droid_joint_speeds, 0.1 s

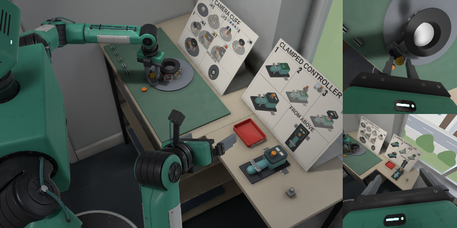R joints 41 40 -12 142 -119 89 -4, 498 -174 1315, 70 54 -48, 72 -56 42, 110. L joints 9 62 -17 102 62 -89 72, 475 503 925, -1 0 -100, 81 -59 -1, 35. Torso joints 779. Base. Camera 310 -668 2023, 13 64 -76, 97 -25 -4

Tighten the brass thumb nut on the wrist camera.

[-0.01, 0.00, 0.00, 0.00, -0.01, -0.01, 0.00, 0.00, -0.17, -0.25, 0.35, 0.04, -0.27, -0.20, 2.00, 0.68, 0.003, 0.000, 0.000, 0.00]
